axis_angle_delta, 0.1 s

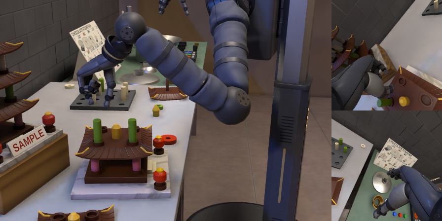R 438 -319 316, 0 0 -100, 100 5 0, 96, tips 15 -12 123, 21 106 124, 4 106 125, -13 107 122, -28 104 102. L 313 548 194, 1 2 -100, -100 7 -1, 18, tips 15 -24 124, 15 -71 125, 6 -43 74, -10 -42 64, -21 -39 59. Base. Camera -232 1452 540, 35 -87 -34, -93 -37 0

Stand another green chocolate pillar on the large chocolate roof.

right position: 0.0 0.0 0.0
left position: 2.6 -4.9 -0.7; rotation: -0.52 -0.20 -0.83 0.9; gripper: 1.8; thumb: 0.0 0.1 0.0; index: 0.0 0.1 0.0; middle: 0.0 0.0 0.1; ring: 0.0 0.0 0.1; little: 0.0 0.0 0.0
base: 0.0 0.0 0.0
